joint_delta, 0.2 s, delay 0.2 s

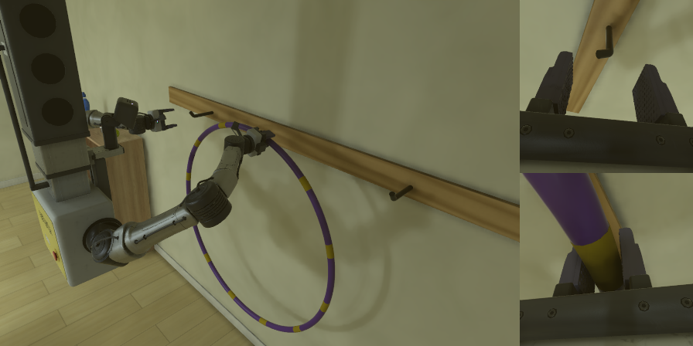R joints 141 46 -121 98 -142 43 -170, 655 -279 1530, 100 1 0, 0 -27 96, 27. L joints 146 54 -117 123 37 -62 12, 538 251 1499, 100 1 0, 0 -23 -97, 62. Torso joints 584. Base. Camera -242 -1173 1989, 62 65 -43, 73 -68 4

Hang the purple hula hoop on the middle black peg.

R499500503497505496502473 L499499500499499500501500 B502382497
